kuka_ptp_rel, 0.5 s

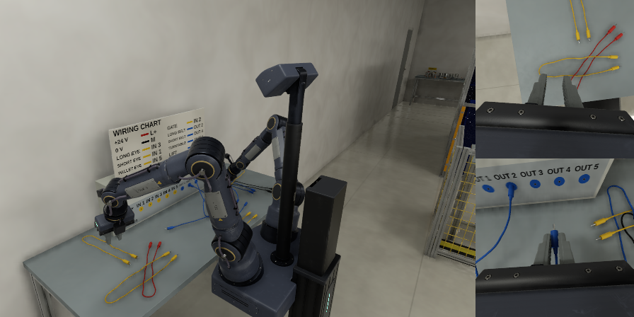R joints 31 34 5 101 -49 -5 15, 585 -395 114, 70 0 -71, 0 -100 0, 11. L joints 12 1 -18 107 -2 46 -44, 408 407 253, 37 -7 -93, -21 -98 0, 26. Torso joints 531. Base. Camera -421 873 890, 53 -76 -37, -81 -58 2

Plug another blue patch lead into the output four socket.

R: PTP_REL {A1 0.90, A2 9.72, A3 6.00, A4 -14.24, A5 -0.43, A6 7.09, A7 -1.31}
R: GRIP(0.0)
L: PTP_REL {A1 0.00, A2 -0.11, A3 -0.01, A4 0.07, A5 -0.02, A6 0.00, A7 -0.01}
